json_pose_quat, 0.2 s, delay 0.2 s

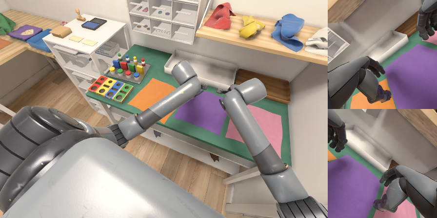R 618 -15 112, 0 0 -100, 99 14 1, 50, tips 17 14 124, 27 80 125, 6 80 124, -16 80 121. L 591 178 106, -1 -1 -100, -99 -13 1, 50, tips 17 -14 123, 27 -80 125, 6 -80 125, -16 -80 121. Base. Camera 111 37 653, 48 29 -83, 52 -85 0
{"right": {"position": [0.618, -0.015, 0.112], "rotation": [0.001, 0.656, 0.754, 0.002], "gripper": 0.050, "thumb": [0.017, 0.014, 0.124], "index": [0.027, 0.080, 0.125], "middle": [0.006, 0.080, 0.124], "ring": [-0.016, 0.080, 0.121]}, "left": {"position": [0.591, 0.178, 0.106], "rotation": [0.006, 0.752, -0.659, 0.000], "gripper": 0.050, "thumb": [0.017, -0.014, 0.123], "index": [0.027, -0.080, 0.125], "middle": [0.006, -0.080, 0.125], "ring": [-0.016, -0.080, 0.121]}, "base": [0.000, 0.000, 0.000]}

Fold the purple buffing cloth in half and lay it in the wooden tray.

{"right": {"position": [0.618, -0.016, 0.079], "thumb": [0.016, 0.013, 0.123], "index": [0.027, 0.081, 0.124]}, "left": {"position": [0.591, 0.178, 0.072], "index": [0.027, -0.079, 0.125], "ring": [-0.016, -0.081, 0.121]}, "base": [0.000, 0.000, -0.001]}
